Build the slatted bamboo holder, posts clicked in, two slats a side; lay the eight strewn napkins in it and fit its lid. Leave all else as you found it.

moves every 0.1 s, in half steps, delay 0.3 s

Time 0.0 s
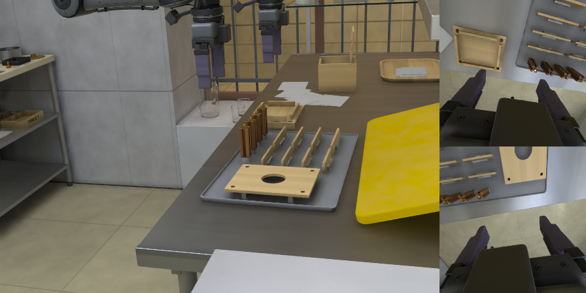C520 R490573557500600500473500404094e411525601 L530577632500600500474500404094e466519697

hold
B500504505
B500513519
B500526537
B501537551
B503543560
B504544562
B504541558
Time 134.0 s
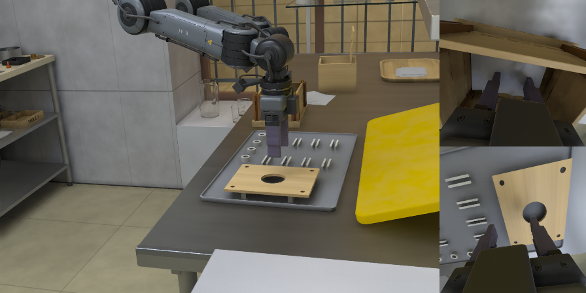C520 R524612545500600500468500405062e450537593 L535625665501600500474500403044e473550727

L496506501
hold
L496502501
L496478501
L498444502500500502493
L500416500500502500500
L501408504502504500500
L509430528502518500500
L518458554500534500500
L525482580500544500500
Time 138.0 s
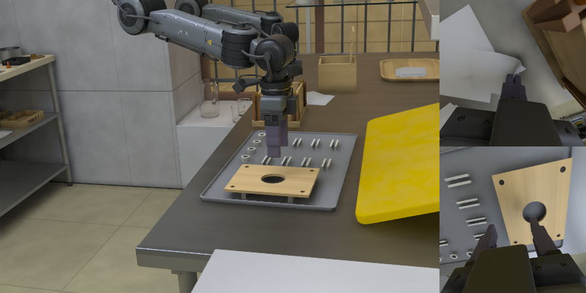C520 R524612545500600500468500405062e450537593 L546624703502600499412501452002e470552742

L503398494492476486500
L502396490490466488500
L500398482488462488500
L494410458486458489500
L488426435483454493500
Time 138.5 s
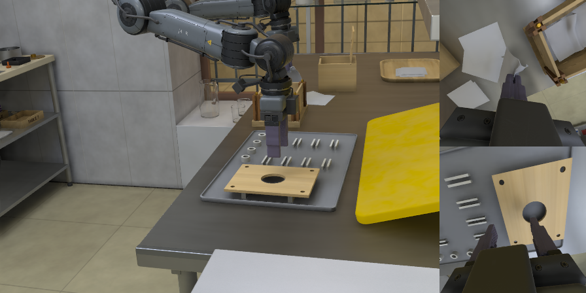C520 R524612545500600500468500405062e450537593 L547596702514599494422507438002e458552730

L484456415484456501500
L479484408486460508500
L476502412491462515500
L478510424495464517500
L482526444501472516500
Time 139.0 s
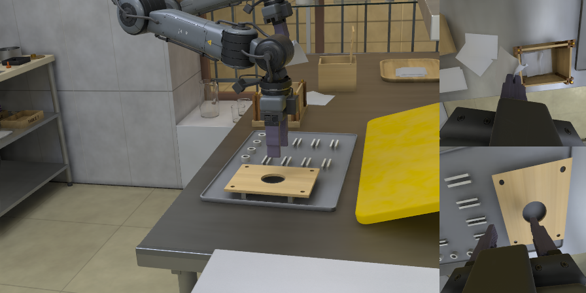C520 R524612545500600500468500405062e450537593 L544580684521597488453500412002e456552727

L489536463505484515500
L493526482502492509500
hold
L500502502500500500500
hold
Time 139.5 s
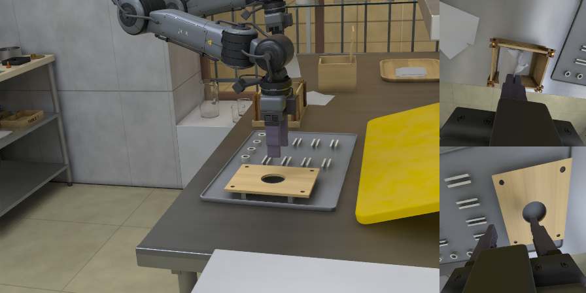C520 R524612545500600500468500405062e450537593 L540586670510599492474495404002e463551724

hold
hold
hold
hold
hold
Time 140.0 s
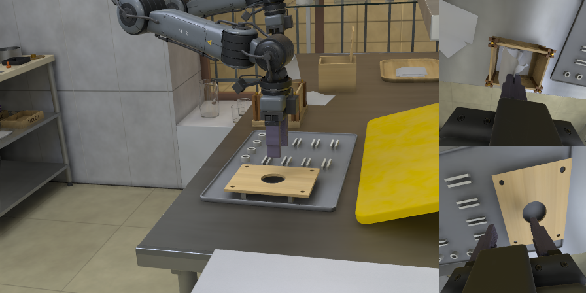C520 R524612545500600500468500405062e450537593 L540587670510599492474495404002e463551724

L498528500503500505500
L498560502506500509500
L498580502510500512500
L496586501510500512500
L494576491507500507500
L492564478
